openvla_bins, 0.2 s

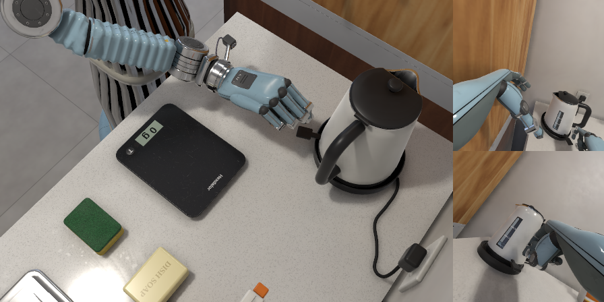R 141 -63 911, 56 58 59, 65 13 -75, 0, tips 23 81 83, 19 90 128, 7 69 82, -10 63 72, -22 61 63. L 186 -385 837, -11 97 22, -96 -16 22, 108, tips 16 -23 126, 25 -155 127, 7 -155 127, -11 -156 122, -28 -156 103. Camera 874, -1 -45 -89

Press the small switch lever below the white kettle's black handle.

129 131 133 128 128 128 0 128 128 128 128 128 128 128 128 128 128 128 128 128 128 128 128 128 128 128 128 128 255 128 128 128 128 128 128 128 128 128 128 128 128 128 128 128
